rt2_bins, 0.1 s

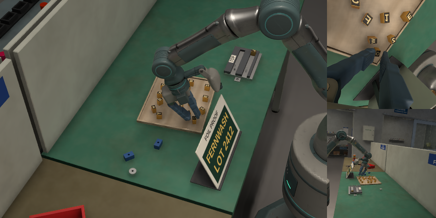R 495 -103 48, -39 -2 -92, -92 -8 39, 17. Base. Camera 547 1064 1225, 3 -71 -70, -100 -2 -3

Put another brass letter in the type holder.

0 128 128 128 128 128 128 207 128 128 128
